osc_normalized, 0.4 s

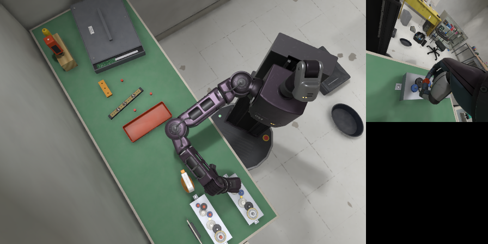R 408 -9 969, 0 0 -100, -51 86 0, 3, tips 15 27 90, 16 49 92, 6 37 55, -9 35 50, -18 34 45. Base. Camera 545 -176 2234, -22 -12 -97, -45 89 0

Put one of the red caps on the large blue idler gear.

[0.081, 0.353, -0.079, 0.002, 0.003, 0.433, 1.00, 0.000, 0.000, 0.000, 0.000, 0.000, 0.000, 0.000, 0.000, 0.000, 0.000, 0.000, 0.000, 0.000, 0.000, 0.000, 0.000, 0.000, 0.000]
